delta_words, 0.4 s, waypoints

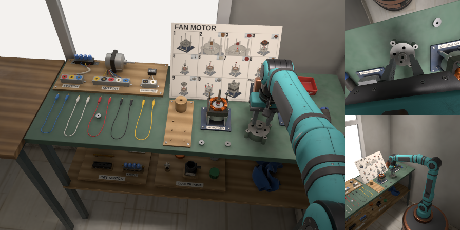R 307 810 688, 0 100 0, -100 0 9, 38. Camera 882, -1 75 67, 100 1 0

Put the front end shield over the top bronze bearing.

R down 24 away 1
